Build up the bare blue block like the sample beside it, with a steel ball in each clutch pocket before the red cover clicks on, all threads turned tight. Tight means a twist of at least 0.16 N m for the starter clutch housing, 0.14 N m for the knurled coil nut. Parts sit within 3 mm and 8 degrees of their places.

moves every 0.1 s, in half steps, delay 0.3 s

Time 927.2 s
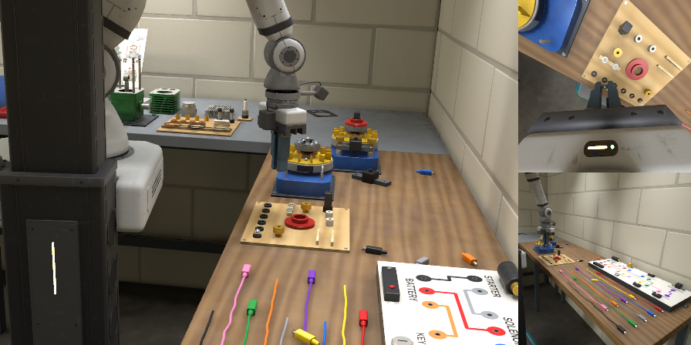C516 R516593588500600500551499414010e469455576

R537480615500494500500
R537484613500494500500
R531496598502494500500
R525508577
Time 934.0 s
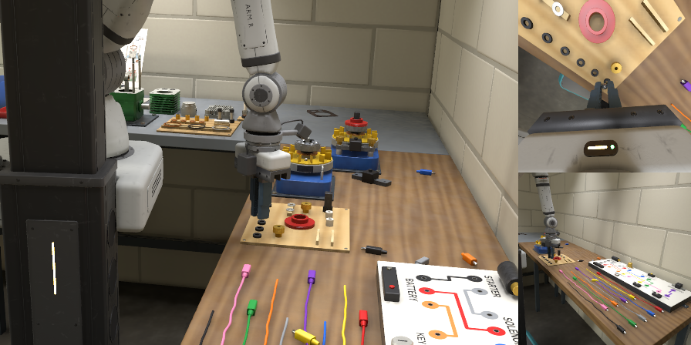C516 R507605551500600500559500420010e475458557

R535466611
R537468611
R537468611
R537470611
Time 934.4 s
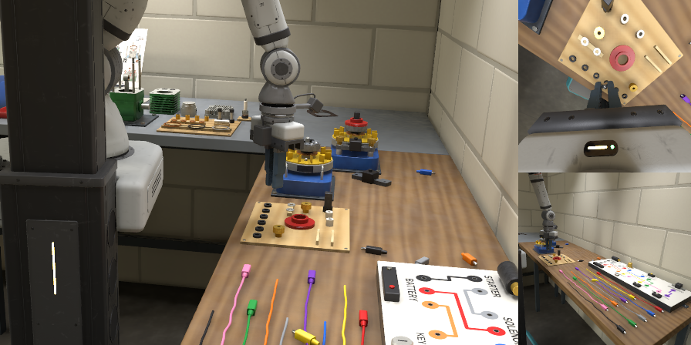C516 R514597572500600500559500420010e471455569

R537470611
R537472611
R537474611
R537476611
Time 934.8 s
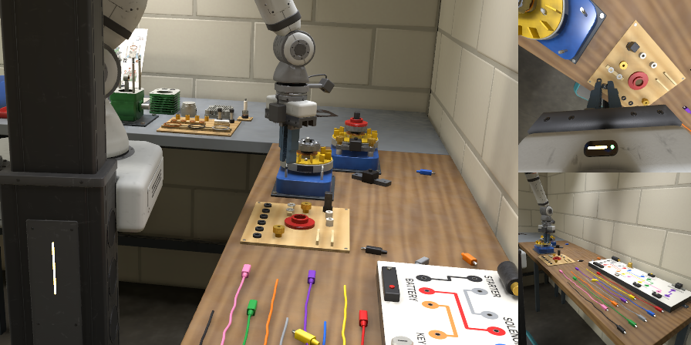C516 R521591595500600500559500420010e470456579

R537476613
R537480613
R536488607
R528510581
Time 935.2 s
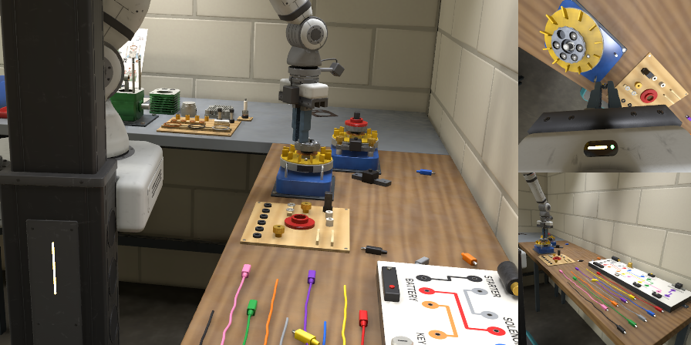C516 R528585617500600500559500420010e472460588

R518532551
R509542522
R503538507
R500522500
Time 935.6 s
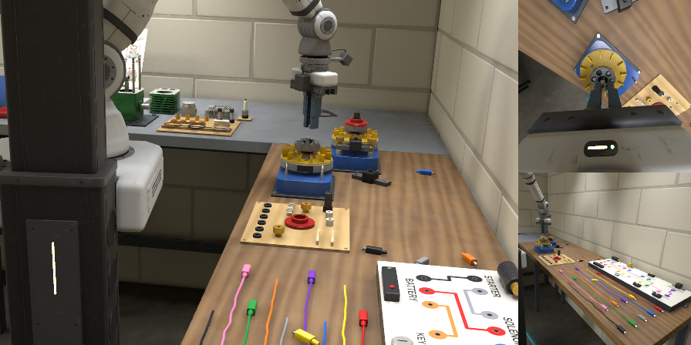C516 R534585636500600500559500420010e477466598

hold
hold
R498500498
hold
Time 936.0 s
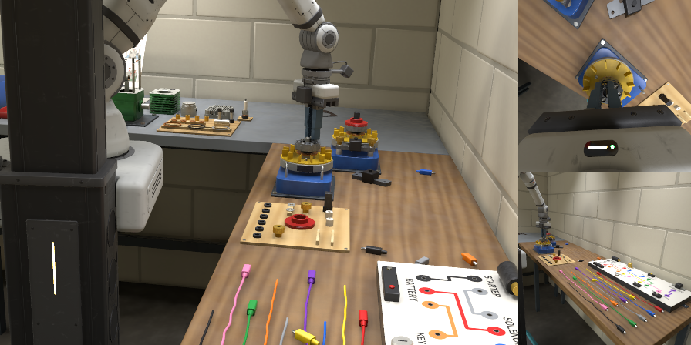C516 R535591638500600500559500420010e479469600

R500500500500500500506
hold
R500500500
hold
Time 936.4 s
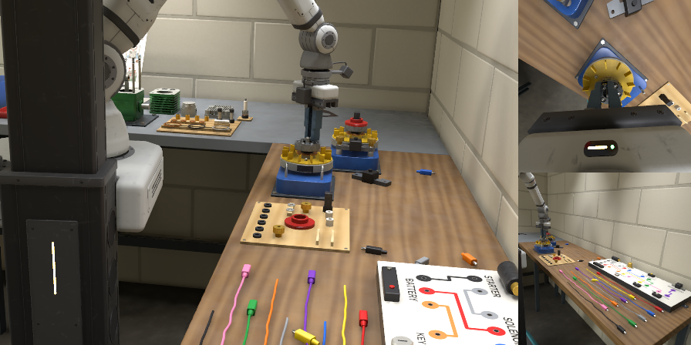C516 R535591638500600501559501420010e479469599

hold
hold
R501472494500508500509
R503450480500518500500
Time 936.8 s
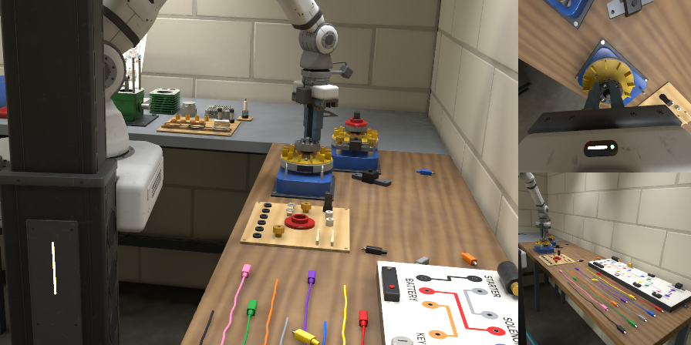C516 R535591638500600501559500420016e479469600

R507458444500528500500
R508490410500532500500
R511514390500534500500
R511522388500536500500
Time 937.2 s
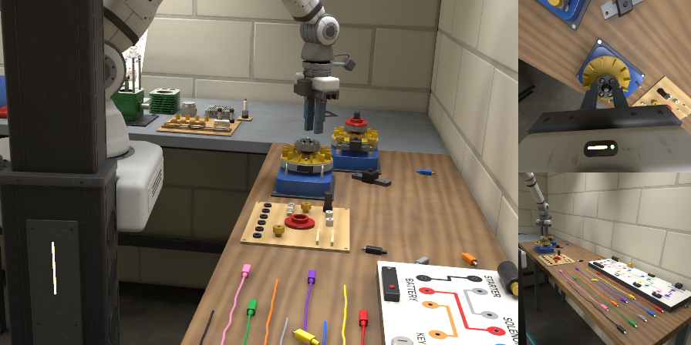C516 R535584633500600501551500414025e476465595

R511528390498536500500
R513532393498536500500
R511534392500534500500
R510536394500534500500
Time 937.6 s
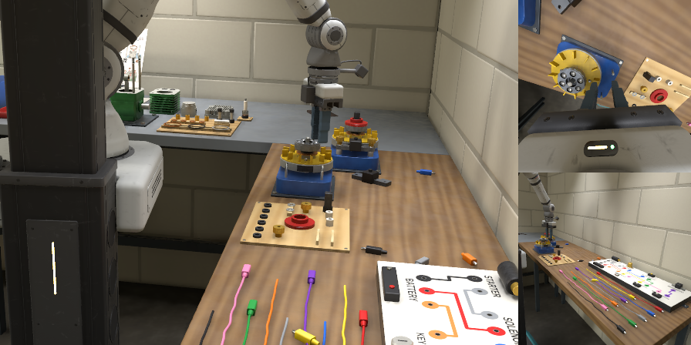C516 R538588611500600501528501404025e479463585

R510538408500530500500
R507536428498524500500
R505530452498516500500
R503524470498510500500
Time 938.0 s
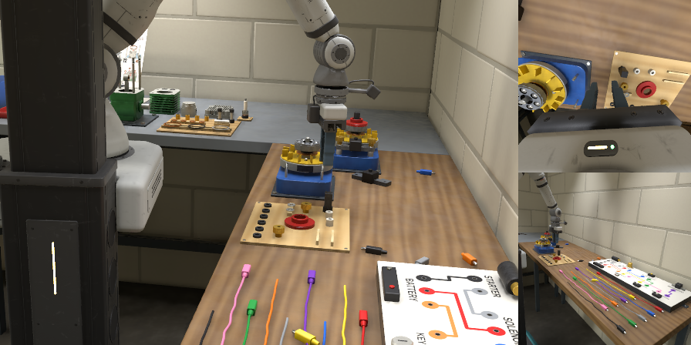C516 R540596591500600501505501400025e484464577

R502516486
R501506494500502500500
hold
hold
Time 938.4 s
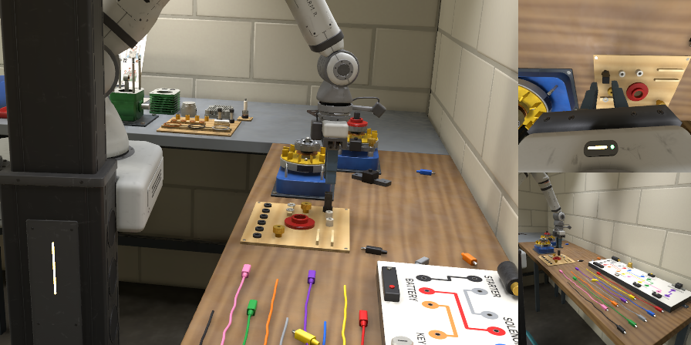C516 R541601584500600500497500400025e487467574

hold
R500514502500508500500
R500528502500516500500
R500538500500514500500
R500536500
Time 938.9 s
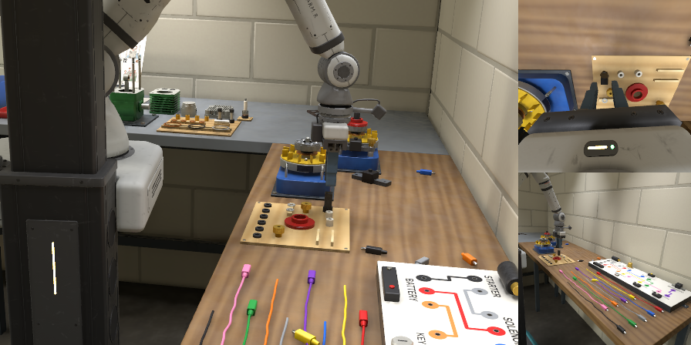C516 R541601583500600500496500400025e488467573

R498530500
R500520500
hold
R500502500
